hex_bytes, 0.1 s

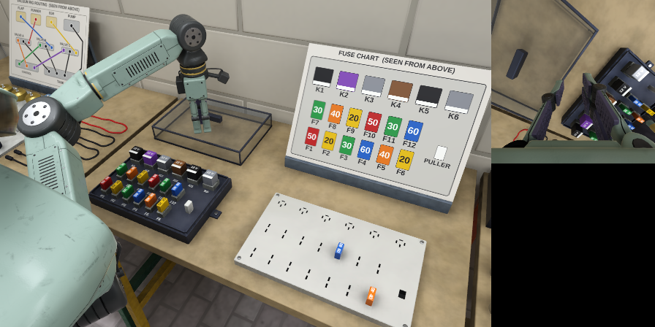R -148 564 831, 1 100 -2, 12 -2 -99, 32. Base. Camera 675, -3 65 76, 100 5 0

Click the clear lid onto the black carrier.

81671C8017FF8078D9BB6800800800
